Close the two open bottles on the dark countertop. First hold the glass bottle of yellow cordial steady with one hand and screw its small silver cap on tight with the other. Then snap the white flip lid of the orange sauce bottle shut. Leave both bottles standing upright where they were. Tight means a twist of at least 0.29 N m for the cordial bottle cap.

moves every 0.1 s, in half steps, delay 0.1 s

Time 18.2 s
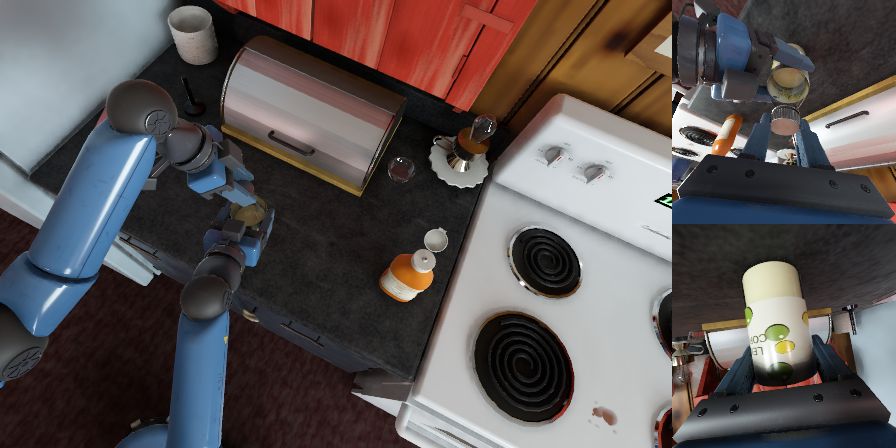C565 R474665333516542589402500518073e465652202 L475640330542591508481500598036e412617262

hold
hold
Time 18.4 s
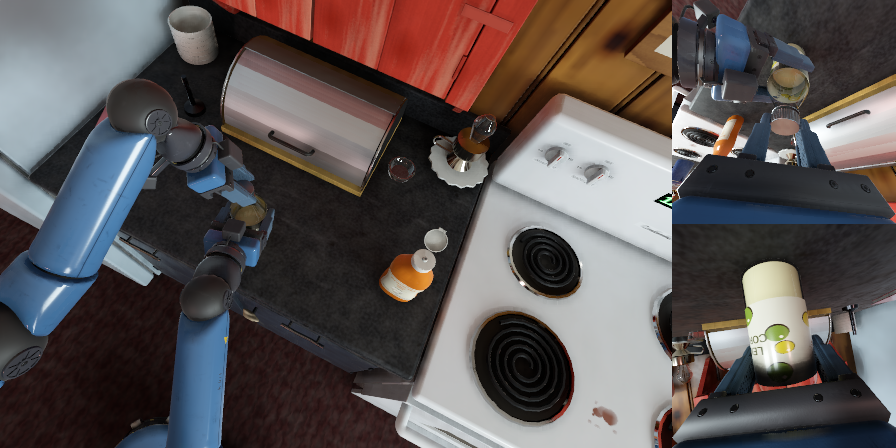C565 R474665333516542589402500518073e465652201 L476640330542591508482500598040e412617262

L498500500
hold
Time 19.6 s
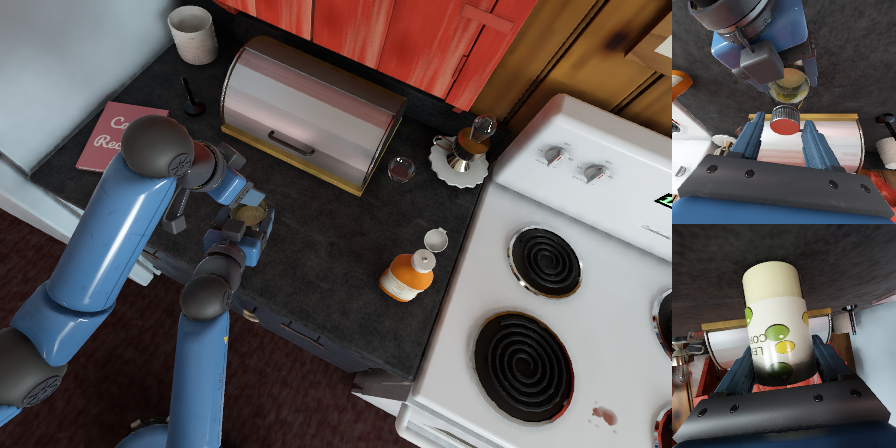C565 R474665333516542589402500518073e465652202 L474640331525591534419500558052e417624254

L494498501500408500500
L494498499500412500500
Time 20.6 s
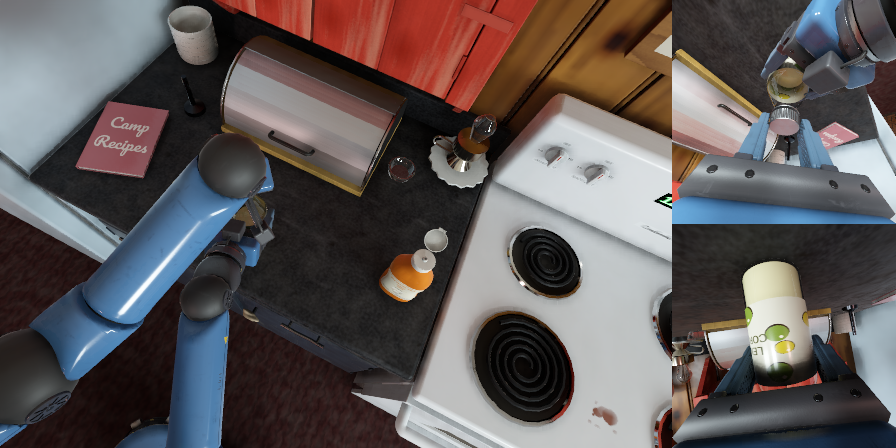C565 R474665333516542589402500518073e465652202 L473640331487591540405500470037e428611252

hold
L500498500500504500500
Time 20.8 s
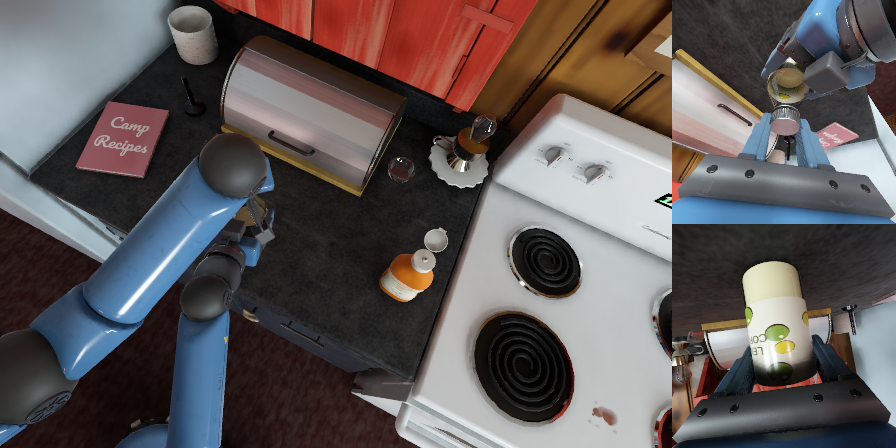C565 R474665333516542589402500518073e465652202 L473640331487591540405500470036e428611253

L502498500500522500500
L502498500500544500500
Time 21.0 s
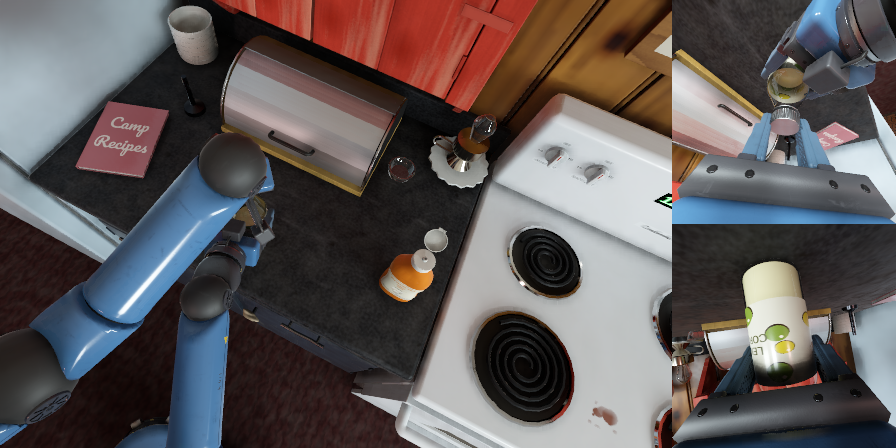C565 R474665333516542589402500518073e465652202 L473640331488591540404500471036e427611253

L504500498500568500500
L506500499500586500500
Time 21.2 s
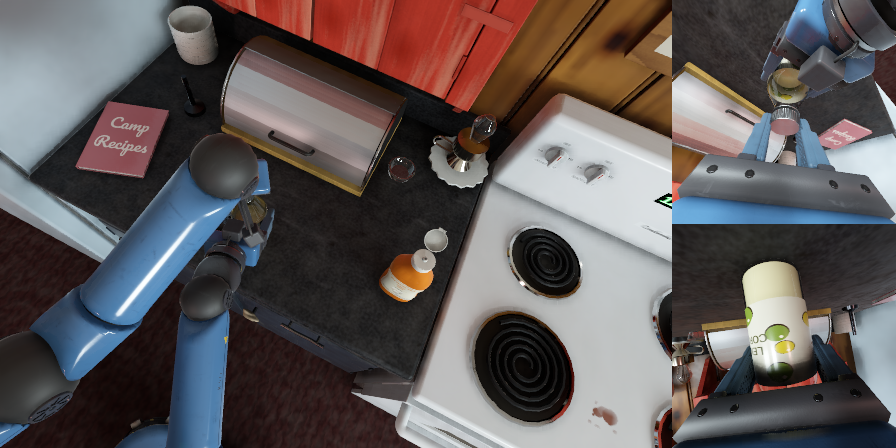C565 R474665333516542589402500518073e465652202 L473640332494591542401500487036e426616252

L506500497500594500500
L506500497500594500500
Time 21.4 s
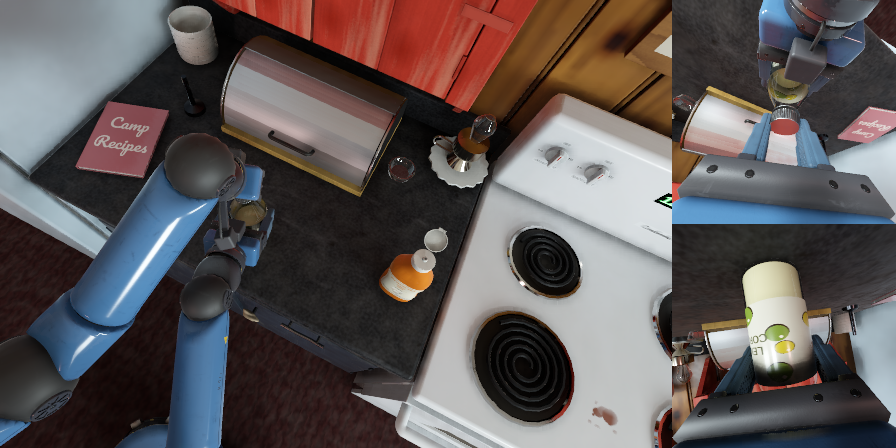C565 R474665333516542589402500518073e465652202 L474640332508591541402500519036e422621252

L506500497500592500500
L507500495500592500500
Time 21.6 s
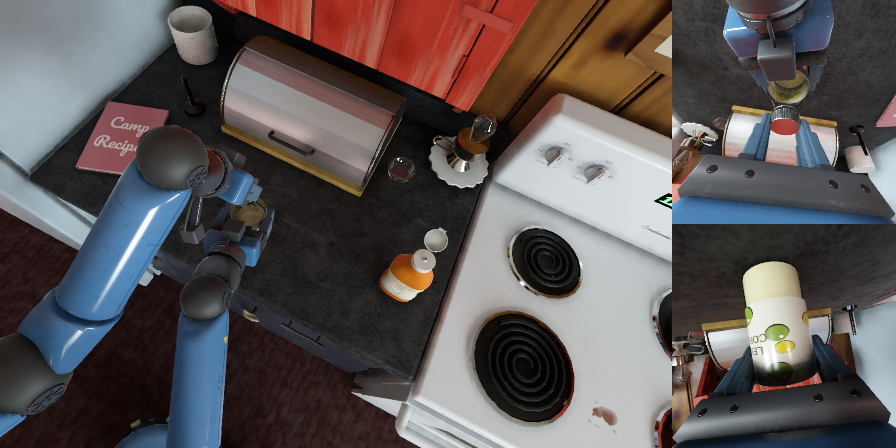C565 R474665333516542589402500518073e465652202 L474641331522591536415500553036e418624254

L505500492500592500500
L503500492500586500500
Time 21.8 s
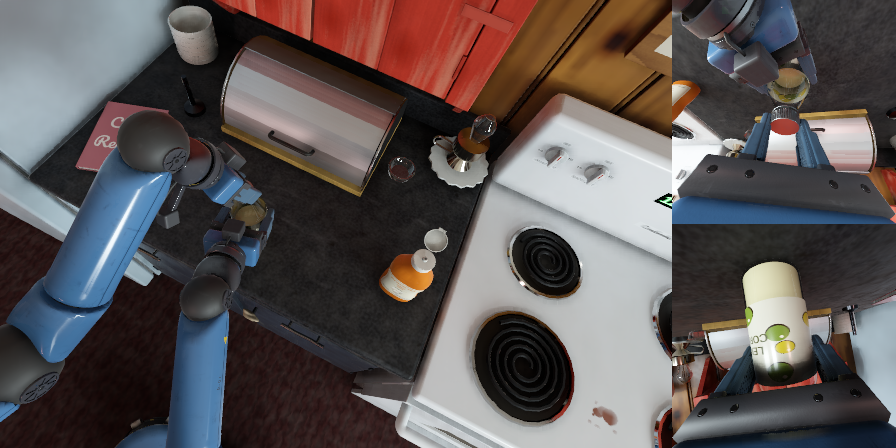C565 R474665333516542589402500518072e465652201 L475641331533591526438500578036e415623257

L501500494498562500500
L500500496500536500500
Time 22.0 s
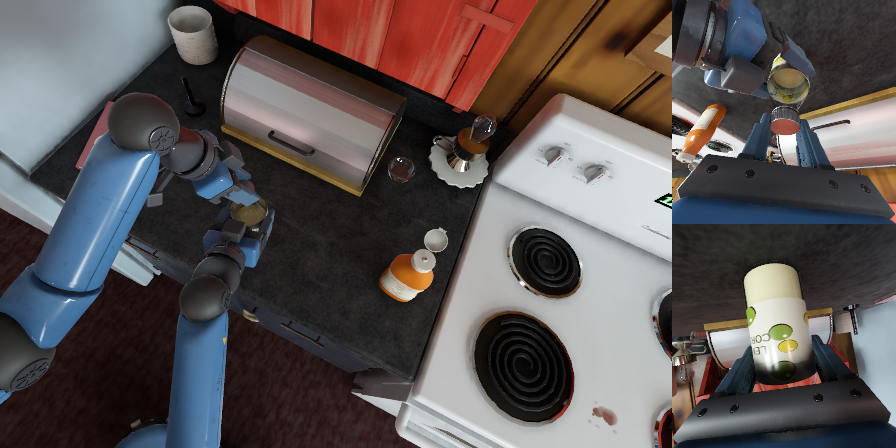C565 R474665333517542589402500519072e465652201 L475641330540591515466500594036e413620260

L500500496500518500500
R496500502500494500490
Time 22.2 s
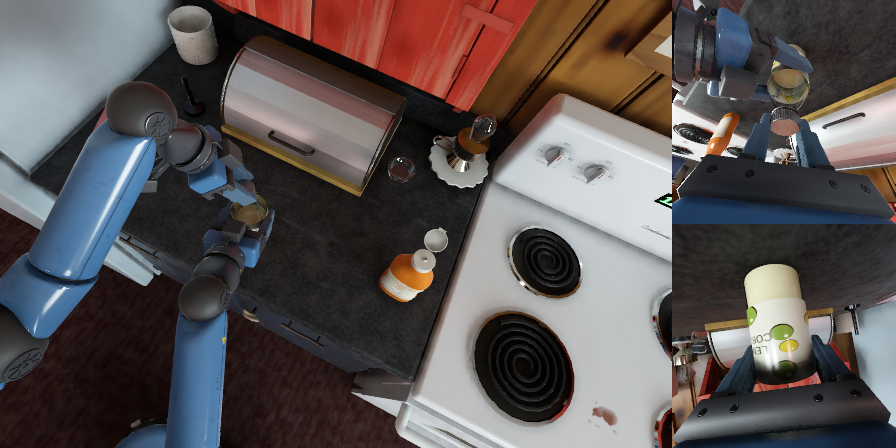C565 R474665333518542589402500520071e465652201 L475641330542590510478500598036e412618261

R496500502500494500500
hold
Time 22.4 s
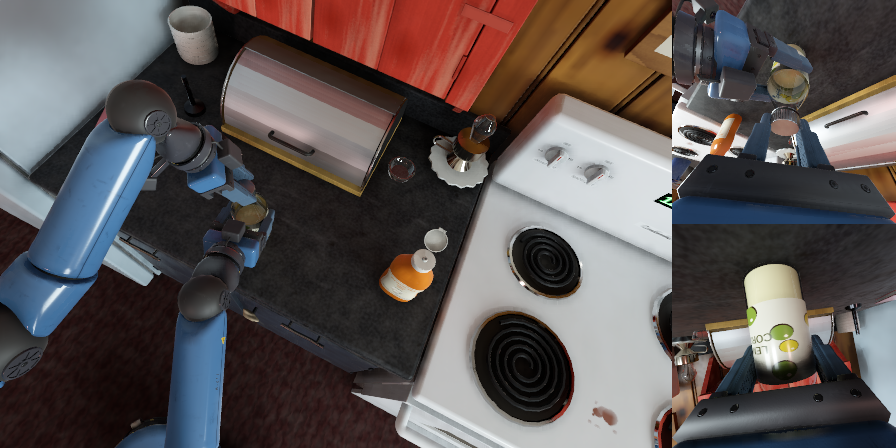C565 R474665333518542589402500520071e464652201 L475641330542590509480500598036e412617262

hold
hold
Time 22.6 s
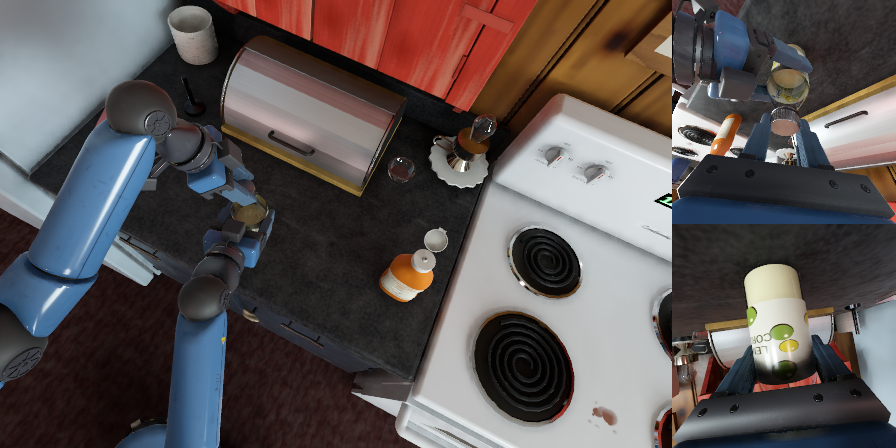C565 R474665333518542589402500520071e464652201 L475641330542590509480500598036e412617262

L500500496498504500526
hold
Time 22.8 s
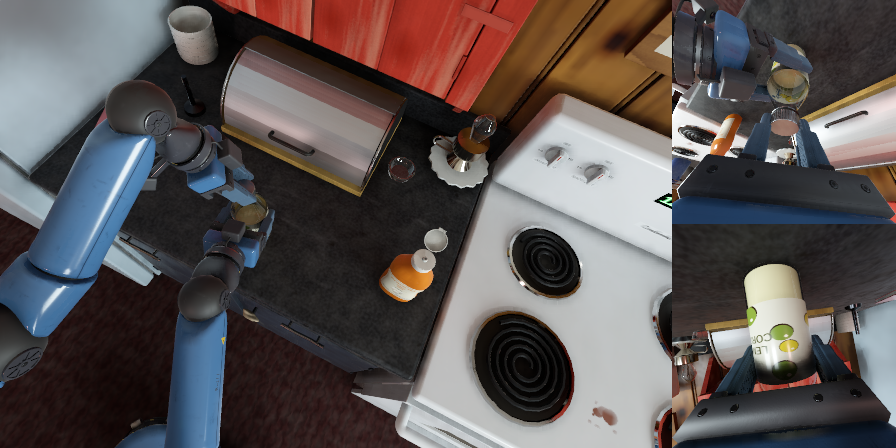C565 R474665333518542589402500520071e464652201 L475641330542590509480500598036e412617262

hold
hold
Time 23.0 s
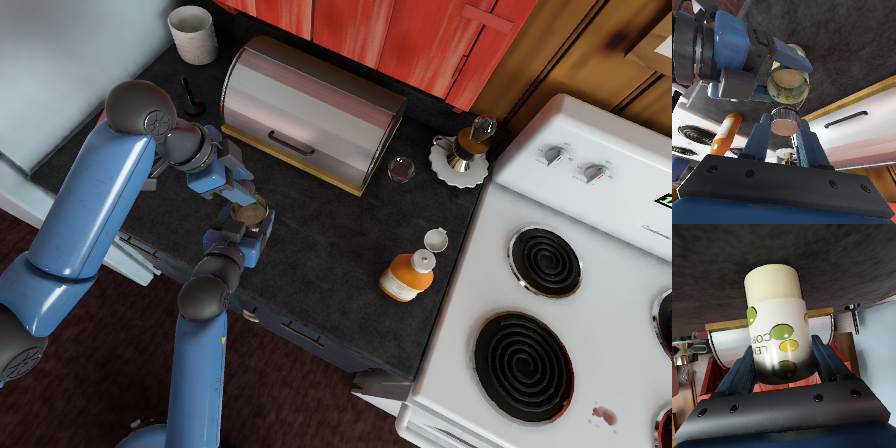C565 R474665333518542589402500520071e464652201 L475641330542590509479500598036e412617262

hold
hold
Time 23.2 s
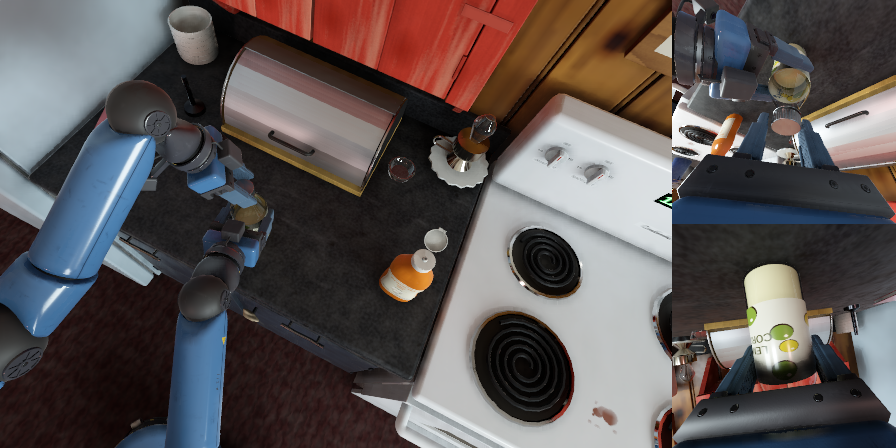C565 R474665333517542589402500518071e465652201 L476641330542590508480500598050e412617262

L498500500500502502500
hold
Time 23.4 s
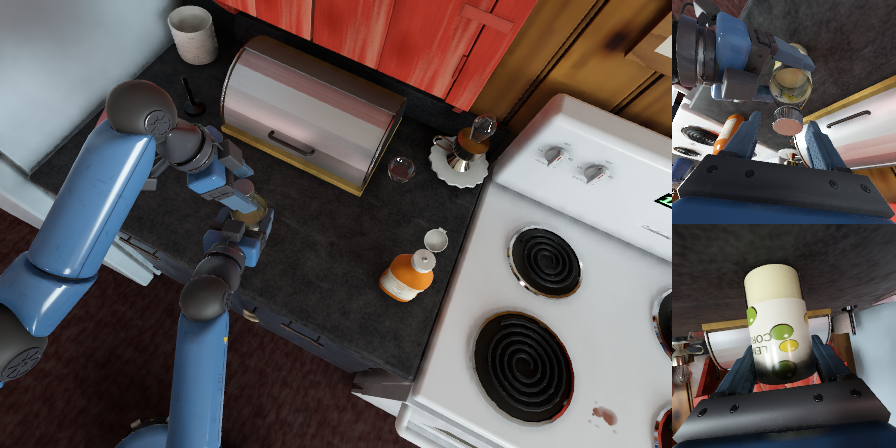C565 R474665333516542589402500518071e465652201 L476641330542590508481500598062e412617262

L498494500
L496484500
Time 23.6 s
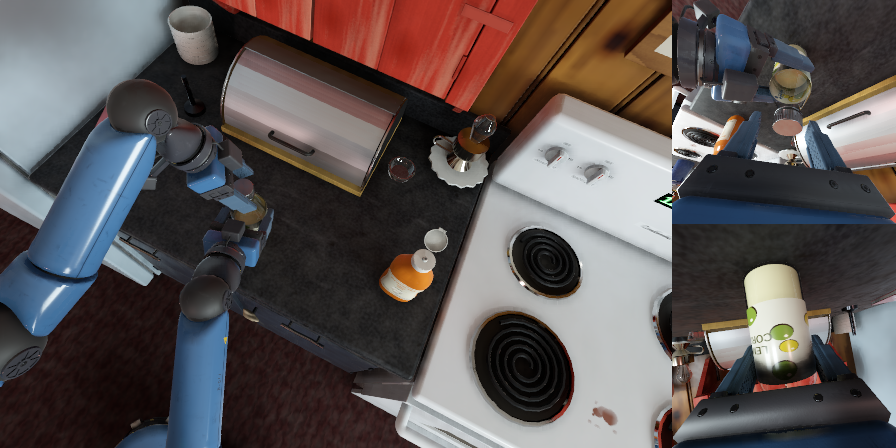C565 R474665333516542589402500518071e465652201 L475641330541591508482500598062e412617262

L494468499
L490454499
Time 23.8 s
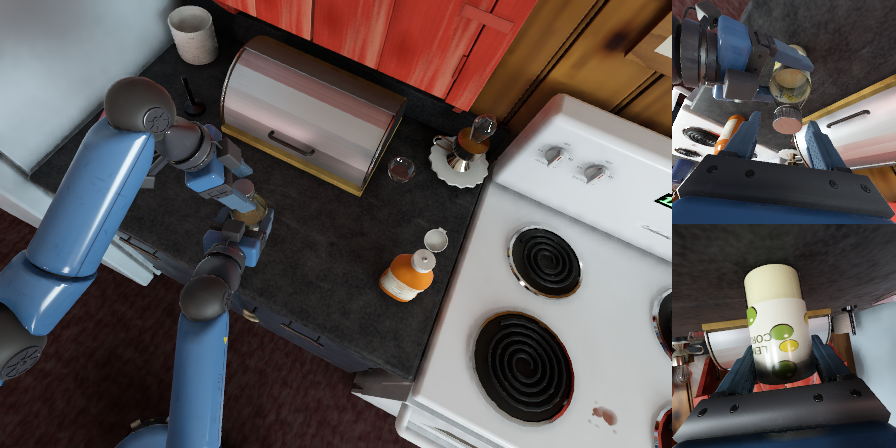C565 R474665333516542589402500518071e465652201 L475639329541591508482500598062e412616262

R502496502 L490452499
R506490503 L492462499
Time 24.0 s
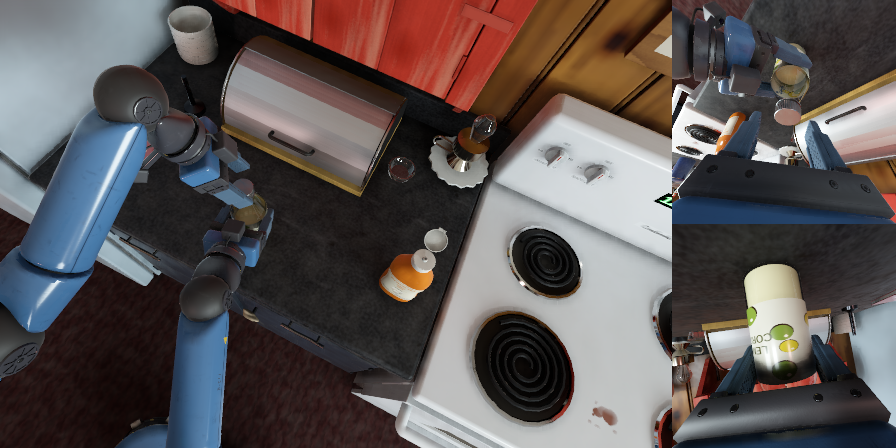C565 R474665333516542589402500518071e465652201 L474634329542591508482500598062e412614263

R522486504 L496476500
R544484507 L498490498
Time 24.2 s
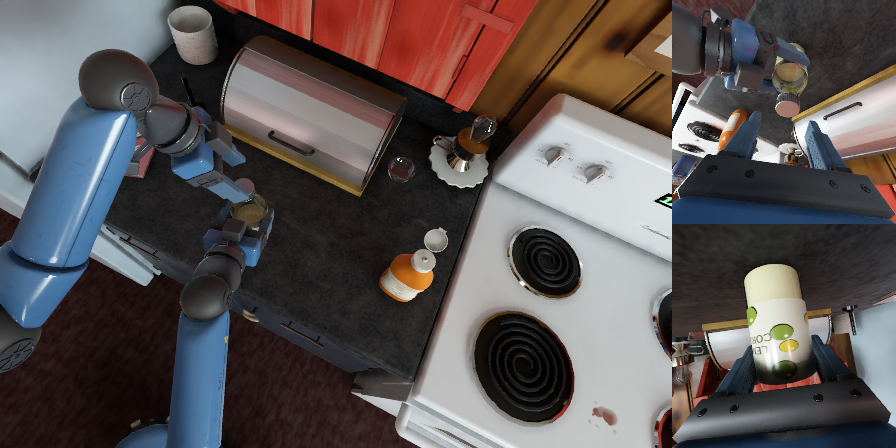C565 R474665333516543589402500518071e465652202 L473630329542591508482500598062e412613264

R561488508
R569492509
